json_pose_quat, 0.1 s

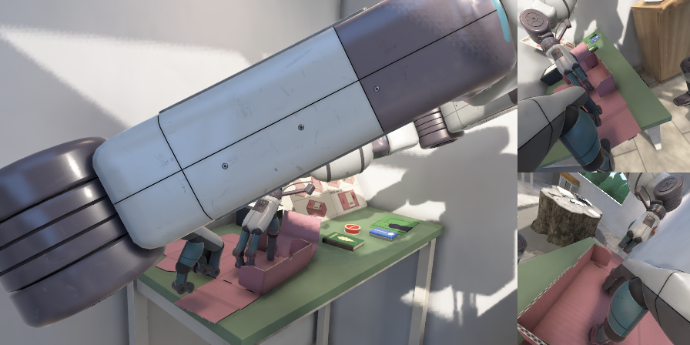R 623 -33 822, 0 0 -100, -18 98 0, 80, tips 22 7 153, 30 109 154, 6 106 154. L 576 197 843, -2 13 -99, -16 98 13, 4, tips 24 -27 133, 30 -52 80, 8 -50 80. Base. Camera -67 669 1267, 69 -69 -21, -70 -71 3
{"right": {"position": [0.623, -0.033, 0.822], "rotation": [0.000, 0.088, -0.996, 0.001], "gripper": 0.080, "thumb": [0.022, 0.007, 0.153], "index": [0.030, 0.109, 0.154], "middle": [0.006, 0.106, 0.154]}, "left": {"position": [0.576, 0.197, 0.843], "rotation": [0.004, 0.079, -0.995, -0.067], "gripper": 0.004, "thumb": [0.024, -0.027, 0.133], "index": [0.030, -0.052, 0.080], "middle": [0.008, -0.050, 0.080]}, "base": [0.000, 0.000, 0.000]}

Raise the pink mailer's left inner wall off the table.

{"right": {"position": [0.623, -0.036, 0.804], "rotation": [-0.001, 0.087, -0.996, 0.021], "gripper": 0.083, "thumb": [0.022, 0.006, 0.153], "index": [0.030, 0.109, 0.155], "middle": [0.006, 0.110, 0.155]}, "left": {"position": [0.568, 0.209, 0.805], "rotation": [0.008, 0.080, -0.993, -0.084], "thumb": [0.024, -0.028, 0.133]}}
